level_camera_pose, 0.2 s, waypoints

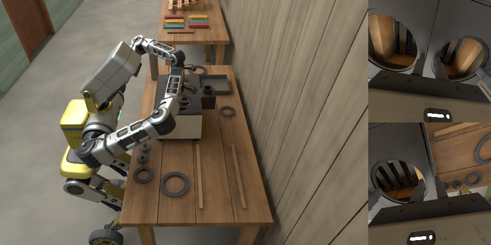R -38 842 1005, -1 100 1, -1 1 -100, 27. L -38 842 1162, -1 100 2, 2 2 -100, 25. Base. Camera 1065, 0 68 73, 100 1 0
R491710501499600501499501400027 L491711540499600502502502400025 B500500500

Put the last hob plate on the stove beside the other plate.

R490710501499600501498501400023 L491710540501600501503501400024 B500500499
